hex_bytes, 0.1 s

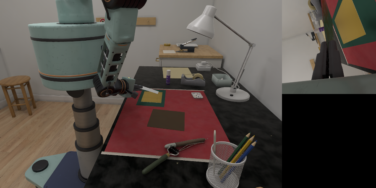R 8 341 832, 71 31 63, -23 95 -21, 2. Camera 418, 0 41 91, 100 1 0

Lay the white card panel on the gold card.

7F17EA82E800800800FFF
